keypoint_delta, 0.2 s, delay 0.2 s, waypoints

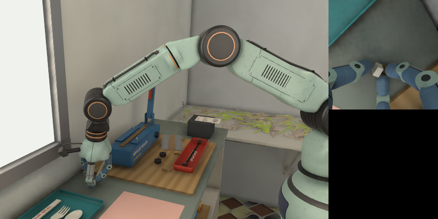R -204 428 736, -13 98 16, 2 -16 99, 16, tips 0 -25 146, 10 6 147, -11 6 147. Base. Camera 456, 1 27 96, 100 -3 0

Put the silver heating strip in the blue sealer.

R501500500499499510498502490t500505500i496497500m505497500 B500500500
